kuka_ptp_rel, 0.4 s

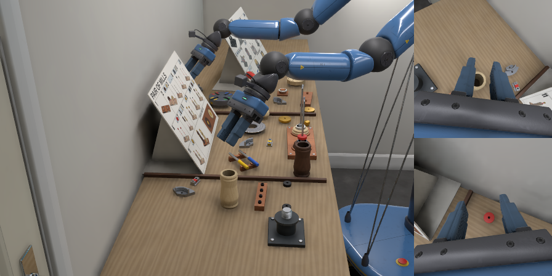R joints 20 40 53 26 -55 141, 779 -381 950, 69 14 -71, 19 -98 0, 54. L joints 6 47 52 -12 -56 -162, 834 340 1026, 66 25 -71, 36 -93 0, 27. Torso joints 721. Base. Camera 1161 1468 1614, -21 -87 -45, -97 25 -4

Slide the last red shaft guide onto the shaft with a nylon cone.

R: PTP_REL {A1 0.04, A2 -0.03, A3 -0.77, A4 0.29, A5 0.75, A6 -0.49}
L: PTP_REL {A1 0.02, A2 -0.27, A3 -0.51, A4 -0.09, A5 0.82, A6 0.19}
SET_torso({t1 -37.8})
